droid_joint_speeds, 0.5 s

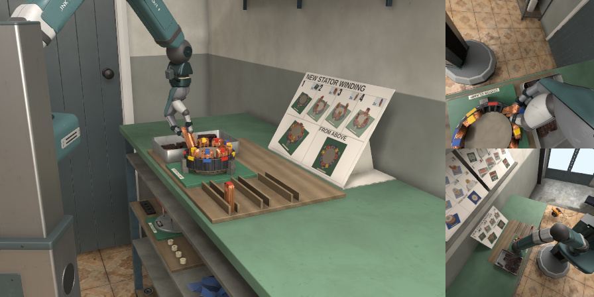R joints 39 35 104 41 -97, 407 -327 126, -32 -51 -80, 42 68 -60, 7, tips 15 37 124, 24 59 125, 6 59 125. Torso joints 716. Base. Camera -871 -470 462, 96 3 -29, 3 -100 -1

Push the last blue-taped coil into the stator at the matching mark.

[0.01, 0.07, -0.01, -0.06, -0.01, 1.00, 0.000, 0.000, 0.000, 0.000, 0.000, 0.000, 0.000, 0.000, 0.000, 0.000, 0.000, 0.000, 0.000]
